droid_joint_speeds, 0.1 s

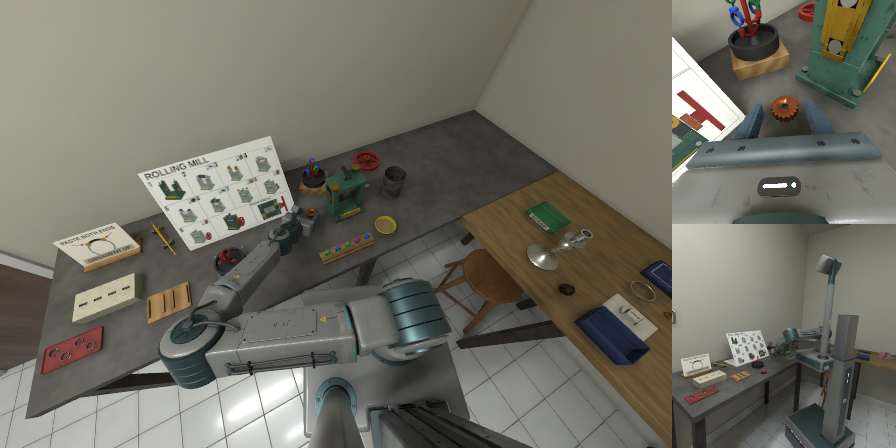R joints -98 87 -58 119 9 1 -84, 507 212 833, 80 -37 -48, -42 -91 -1, 60. Torso joints 568. Base. Camera -8 145 1565, 53 -4 -85, -8 -100 0

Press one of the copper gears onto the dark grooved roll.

[0.14, 0.14, 0.04, -0.13, 0.01, -0.06, 0.04, 0.45, 0.000, 0.000, 0.000, 0.00]
